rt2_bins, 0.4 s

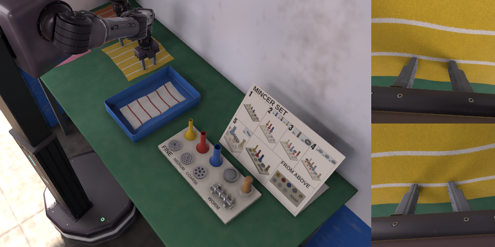R 521 -25 15, 0 0 -100, 97 -26 0, 48. L 577 183 14, 0 0 -100, -97 26 0, 51. Base. Camera -347 -1009 1267, 45 39 -80, 64 -77 -1

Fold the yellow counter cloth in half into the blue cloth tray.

0 127 127 125 128 128 128 136 127 128 124 128 128 128 143 128 128 128
